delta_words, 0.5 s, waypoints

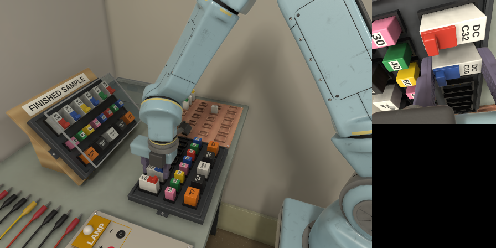R -48 451 437, -2 100 1, -94 -2 35, 45. Base. Camera 1351, 1 57 82, 100 -1 0

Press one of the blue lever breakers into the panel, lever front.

R right 1 up 3 tipaway 0 open 15 B500500500
